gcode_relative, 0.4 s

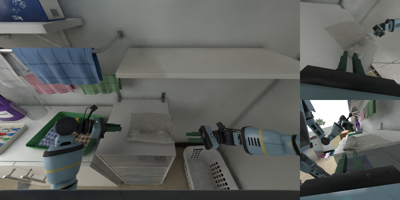R 404 -205 899, 1 100 0, 100 -1 1, 18. L 433 163 941, 29 -80 -53, -79 -51 34, 16. Base. Head 0 43. Camera 153 0 1397, 73 0 -68, 0 -100 0

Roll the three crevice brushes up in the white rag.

T1 G91 G1 X-1.2 Y33.0 Z4.8 A0.0 B-0.1 C-0.5 S45.7
